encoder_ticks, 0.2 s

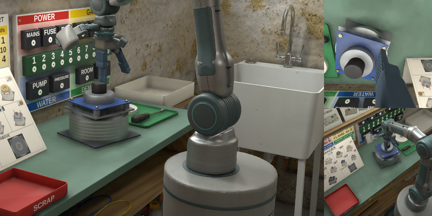R joints 13 4 111 0 64 9, 448 -100 232, 1 0 -100, 38 93 0, 90. Torso joints 75. Base. Camera -357 1470 632, 34 -90 -27, -93 -36 4
2201,2095,3309,2047,2782,2147,90,75,0,0,2048

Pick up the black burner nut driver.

2213,2098,3306,2045,2780,2167,62,75,0,0,2048
